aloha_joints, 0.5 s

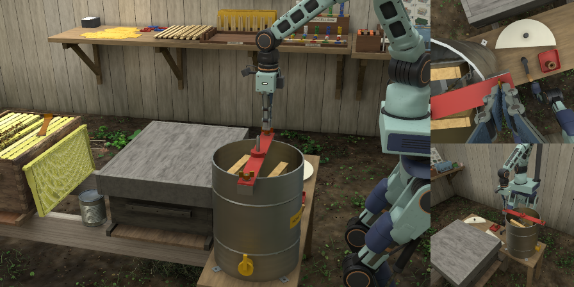R joints -54 33 -52 112 33 52 168, 465 99 404, 0 0 -100, -6 -100 0, 3. Torso joints 373. Base. Camera 232 1605 1000, 24 -88 -40, -97 -25 -2
[-0.937, 0.574, -0.908, 1.947, 0.584, 0.905, 2.928, 0.02, 0.373, 0.000, 0.000, 0.000]

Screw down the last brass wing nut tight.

[-0.931, 0.579, -0.910, 1.942, 0.578, 0.912, 2.926, 0.30, 0.373, 0.000, 0.000, 0.000]
